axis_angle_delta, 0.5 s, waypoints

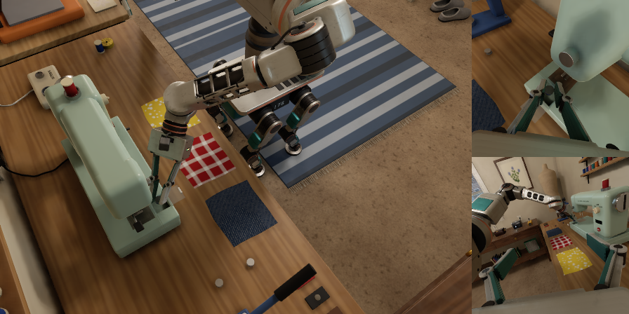R 466 -46 268, 17 98 -12, 98 -18 -9, 144. L 747 488 110, 57 40 -71, 57 -82 0, 19. Camera 838 980 1014, -31 -45 -84, -84 55 2

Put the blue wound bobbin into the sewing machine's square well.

right position: 0.0 0.0 0.0; gripper: 14.4
left position: 0.1 -0.3 -0.8; rotation: -0.10 0.16 -0.98 0.6; gripper: 1.2
